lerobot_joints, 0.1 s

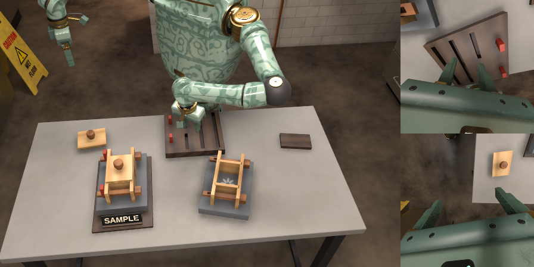R joints 120 44 -107 96 -107 109 -135, 481 -236 1169, 0 0 -100, 51 86 0, 110. L joints 81 58 -91 123 -125 103 44, 341 235 983, -18 -4 -98, 20 -98 0, 43. Torso joints 393. Base. Camera 1038 862 1968, -52 -43 -74, -64 77 0
{"right_j1.pos": 120.0, "right_j2.pos": 43.8, "right_j3.pos": -106.7, "right_j4.pos": 96.3, "right_j5.pos": -107.0, "right_j6.pos": 108.9, "right_j7.pos": -134.8, "right_grip.pos": 100, "left_j1.pos": 81.1, "left_j2.pos": 58.0, "left_j3.pos": -91.4, "left_j4.pos": 122.6, "left_j5.pos": -124.8, "left_j6.pos": 103.1, "left_j7.pos": 43.9, "left_grip.pos": 39, "t1.pos": 393.4, "forward.pos": 0.0, "left.pos": 0.0, "turn_left.pos": 0.0}

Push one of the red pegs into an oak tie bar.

{"right_j1.pos": 120.0, "right_j2.pos": 43.8, "right_j3.pos": -106.7, "right_j4.pos": 96.3, "right_j5.pos": -107.0, "right_j6.pos": 108.8, "right_j7.pos": -134.8, "right_grip.pos": 100, "left_j1.pos": 82.7, "left_j2.pos": 50.4, "left_j3.pos": -94.1, "left_j4.pos": 125.4, "left_j5.pos": -129.1, "left_j6.pos": 103.6, "left_j7.pos": 38.5, "left_grip.pos": 39, "t1.pos": 393.4, "forward.pos": 0.1, "left.pos": 0.2, "turn_left.pos": 0.0}
